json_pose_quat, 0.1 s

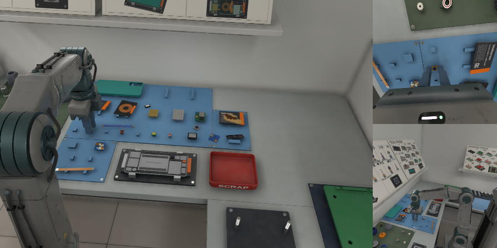R 454 -24 22, 0 0 -100, 99 -17 0, 19. Base. Camera -253 -221 666, 73 -9 -67, -10 -99 3
{"arm": {"position": [0.454, -0.024, 0.022], "rotation": [0.001, -0.765, -0.644, -0.001], "gripper": 0.019}, "base": [0.000, 0.000, 0.000]}

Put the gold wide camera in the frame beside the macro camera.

{"arm": {"position": [0.454, -0.024, 0.021], "gripper": 0.014}}
